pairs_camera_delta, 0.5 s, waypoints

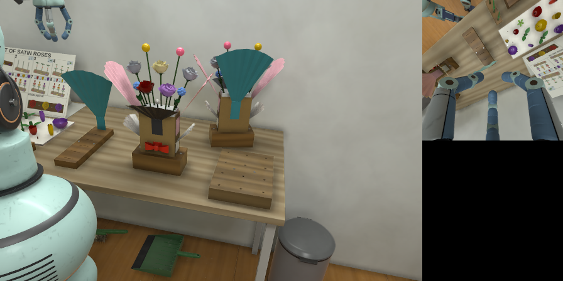R -518 -349 1032, -2 88 47, -28 -45 85, 38, tips 0 -27 146, 23 14 146, -23 14 146. Base. Camera 570, 7 -88 -47

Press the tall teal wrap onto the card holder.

position x=+97 y=+86 z=+10 rotation rx=+17.7 ry=+11.5 rz=+28.2 grip=-1 thumb thumb_x=+0 thumb_y=+0 thumb_z=+0 index index_x=+0 index_y=+0 index_z=+0 middle middle_x=+0 middle_y=+0 middle_z=+0 | base forward=+0 left=+0 turn_left=+0.0
